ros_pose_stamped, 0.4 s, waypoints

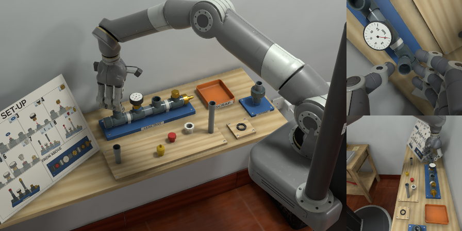R 756 186 125, 0 0 -100, -57 82 0, 35, tips 0 -30 175, 30 28 178, 0 28 178, -30 28 178. Base. Camera -484 941 1395, 56 -46 -68, -64 -77 -1
pose: {position: {x: 0.7556, y: 0.1857, z: 0.1250}, orientation: {x: 0.296, y: -0.955, z: 0.001, w: 0.001}}
gripper: {position: 0.0354}
thumb: {thumb_x: 0.0000, thumb_y: -0.0303, thumb_z: 0.1754}
index: {index_x: 0.0303, index_y: 0.0279, index_z: 0.1782}
middle: {middle_x: 0.0000, middle_y: 0.0284, middle_z: 0.1784}
ring: {ring_x: -0.0303, ring_y: 0.0279, ring_z: 0.1779}
base: {forward: 0.0000, left: 0.0000, turn_left: 0.000}

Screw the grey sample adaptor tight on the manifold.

pose: {position: {x: 0.7555, y: 0.1864, z: 0.1193}, orientation: {x: 0.433, y: -0.901, z: 0.000, w: 0.001}}
gripper: {position: 0.0352}
thumb: {thumb_x: 0.0000, thumb_y: -0.0308, thumb_z: 0.1756}
index: {index_x: 0.0303, index_y: 0.0273, index_z: 0.1783}
middle: {middle_x: 0.0000, middle_y: 0.0281, middle_z: 0.1784}
ring: {ring_x: -0.0303, ring_y: 0.0277, ring_z: 0.1780}
